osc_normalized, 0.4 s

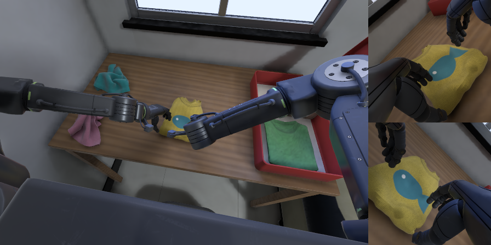R 418 28 71, 0 3 -100, 100 2 0, 54, tips 12 6 104, 18 73 105, 3 73 105, -11 73 103, -22 74 92. L 430 151 72, -6 -15 -99, -90 43 -1, 54, tips 12 -6 105, 18 -73 105, 3 -73 105, -11 -73 102, -23 -74 92. Base. Head 10 58. Camera 122 13 611, 52 9 -85, 17 -98 0

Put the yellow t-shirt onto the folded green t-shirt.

[-0.008, 0.011, -0.154, -0.010, -0.115, 0.000, -0.31, 0.000, 0.007, 0.000, 0.000, -0.007, 0.000, 0.000, -0.007, 0.000, 0.000, -0.007, 0.000, -0.003, 0.000, 0.000, -0.017, -0.016, -0.152, 0.002, -0.114, -0.015, -0.34, 0.000, 0.000, 0.000, 0.000, 0.000, 0.000, 0.000, 0.000, 0.000, 0.000, 0.000, 0.000, 0.000, -0.007, 0.000, 0.000, 0.000, 0.000, 0.000, 0.000]
